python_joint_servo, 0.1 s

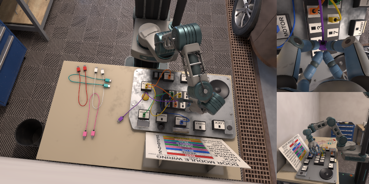R joints -36 16 26 92 -35 80 -81, 472 270 126, -34 -2 -94, -66 72 23, 13, tips 0 -23 156, 21 0 156, 0 10 150, -9 0 150. Torso joints 594. Base. Camera 830 6 1074, -38 -3 -93, -11 99 1
arm.servo_j([-0.620, 0.272, 0.448, 1.603, -0.606, 1.395, -1.415])
arm.gripper.move(0.013)
arm.move_thumb(0.000, -0.023, 0.156)
arm.move_index(0.021, 0.000, 0.156)
arm.move_middle(0.000, 0.010, 0.150)
arm.move_ring(-0.009, 0.000, 0.150)
torso.move(0.594)
base.move(0.000, 0.000, 0.000)

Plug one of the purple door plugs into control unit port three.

arm.servo_j([-0.579, 0.019, 0.381, 1.671, -0.080, 1.371, -1.713])
arm.gripper.move(0.000)
arm.move_thumb(0.000, -0.007, 0.149)
arm.move_index(-0.005, -0.003, 0.140)
arm.move_middle(0.000, -0.002, 0.143)
arm.move_ring(0.002, 0.000, 0.143)
base.move(0.000, 0.000, -0.001)
